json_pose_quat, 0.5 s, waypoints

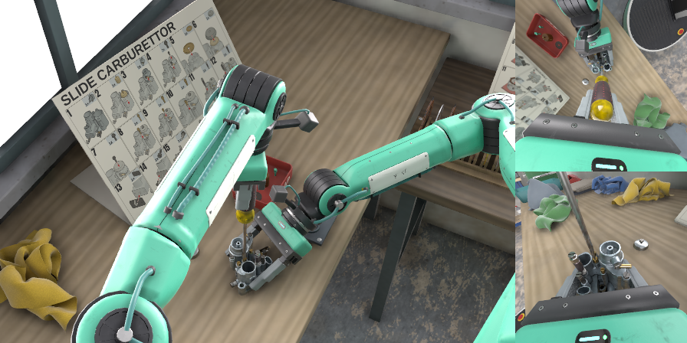R 560 -61 20, 29 84 -46, 94 -33 0, 75. L 558 -57 248, 7 7 -99, -70 71 0, 31. Base. Camera 139 433 1053, 40 -51 -76, -79 -61 -1
{"right": {"position": [0.560, -0.061, 0.020], "rotation": [0.301, -0.698, -0.495, -0.421], "gripper": 0.075}, "left": {"position": [0.558, -0.057, 0.248], "rotation": [0.048, -0.380, 0.924, 0.019], "gripper": 0.031}, "base": [0.000, 0.000, 0.000]}

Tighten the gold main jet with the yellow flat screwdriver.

{"right": {"position": [0.560, -0.060, 0.020], "rotation": [0.301, -0.699, -0.494, -0.421], "gripper": 0.065}, "left": {"position": [0.557, -0.059, 0.247], "rotation": [0.041, 0.148, 0.988, 0.000], "gripper": 0.000}}
